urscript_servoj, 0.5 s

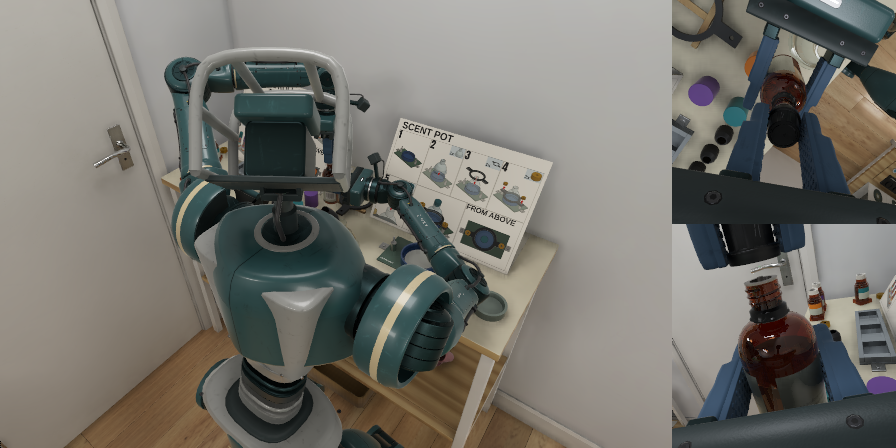R joints 57 -1 -65 72 -50 46 -76, 413 248 185, -28 96 0, 96 28 1, 44. L joints 141 46 -126 104 125 -87 163, 419 230 261, -1 -2 -100, -90 -44 2, 24. Torso joints 387. Base. Camera -338 -396 855, 60 48 -64, 62 -79 -2
servoj([1.0008, -0.0172, -1.1294, 1.2517, -0.8657, 0.7974, -1.3275]) # right
rq_move(153) # right
servoj([2.4631, 0.7990, -2.1950, 1.8146, 2.1741, -1.5171, 2.8386]) # left
rq_move(199) # left
set_torso([0.387])
set_base([0.000, 0.000, 0.0000])

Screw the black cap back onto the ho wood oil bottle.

servoj([1.0007, -0.0188, -1.1290, 1.2499, -0.8659, 0.7985, -1.3280]) # right
rq_move(173) # right
servoj([2.4333, 0.8057, -2.2047, 1.8424, 2.1448, -1.4773, 2.8537]) # left
rq_move(221) # left
